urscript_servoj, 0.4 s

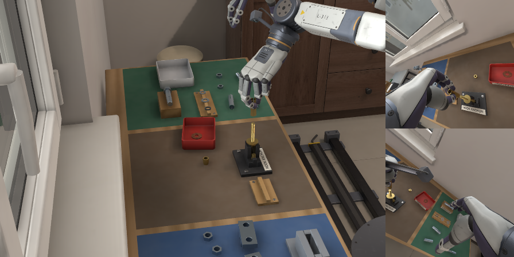R joints 106 37 -73 102 74 -97 61, 559 -132 293, 0 0 -100, 100 0 0, 96, tips 15 -12 123, 21 106 124, 4 106 125, -13 107 122, -28 104 102. L joints 117 22 -109 92 78 -87 100, 614 103 185, 1 1 -100, -84 -54 -1, 5, tips 15 -37 124, 24 -58 125, 6 -56 125, -10 -43 56, -22 -42 51. Torso joints 574. Camera 910 1275 867, -10 -84 -53, -99 14 -3
servoj([1.8486, 0.6519, -1.2718, 1.7791, 1.2997, -1.6953, 1.0675]) # right
rq_move(0) # right
set_thumb([0.015, -0.012, 0.123]) # right
set_index([0.021, 0.106, 0.124]) # right
set_middle([0.004, 0.106, 0.125]) # right
set_ring([-0.013, 0.107, 0.122]) # right
set_little([-0.028, 0.104, 0.102]) # right
servoj([2.0468, 0.3845, -1.9048, 1.6030, 1.3568, -1.5258, 1.7446]) # left
rq_move(241) # left
set_thumb([0.015, -0.037, 0.124]) # left
set_index([0.024, -0.058, 0.125]) # left
set_middle([0.006, -0.056, 0.125]) # left
set_ring([-0.010, -0.043, 0.056]) # left
set_little([-0.022, -0.042, 0.051]) # left
set_torso([0.574])

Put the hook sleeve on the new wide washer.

servoj([2.0267, 0.3721, -1.9409, 1.6608, 1.2749, -1.5242, 1.8254]) # left
rq_move(255) # left
set_thumb([0.016, -0.047, 0.121]) # left
set_index([0.023, -0.053, 0.124]) # left
set_middle([0.006, -0.052, 0.123]) # left
set_little([-0.021, -0.041, 0.052]) # left
